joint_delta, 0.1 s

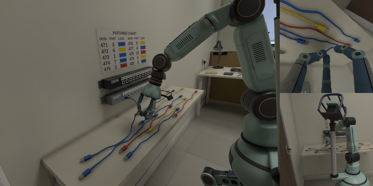R joints -24 1 116 18 34 -82, 398 242 94, 20 36 -91, -5 93 36, 15, tips 0 -8 146, 26 15 147, -7 5 147. Torso joints 125. Base. Camera 42 728 413, 57 -75 -33, -80 -59 -6

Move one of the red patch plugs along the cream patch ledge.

R466544445515527437499t500501500i500500500m500500500
